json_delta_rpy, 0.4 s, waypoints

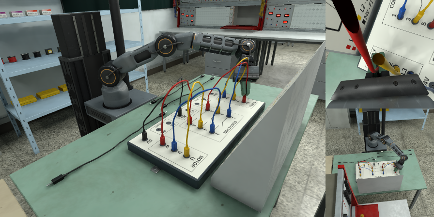R 652 217 86, 33 -54 -78, -87 -50 -2, 4. Base. Camera 906 -588 431, -59 66 -46, 76 64 -5

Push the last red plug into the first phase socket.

{"arm": {"position": {"x": 0.8, "y": -0.5, "z": 0.9}, "rotation": {"roll": -0.2, "pitch": 1.2, "yaw": 0.0}, "grip": 0.08}}
